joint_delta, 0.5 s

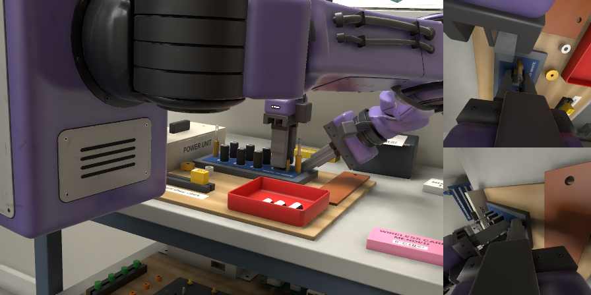R joints 89 30 70 58 -3 -74 19, 615 -84 37, -8 78 -63, 7 -62 -78, 0. L joints 105 -8 54 51 -28 -86 -10, 582 -42 46, 1 0 -100, -99 -11 -1, 25. Torso joints 679. Base. Camera -258 -519 288, 78 58 -23, 61 -79 5

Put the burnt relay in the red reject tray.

R493494492498488511495500 L508499504493512484500475 T499 B500500500
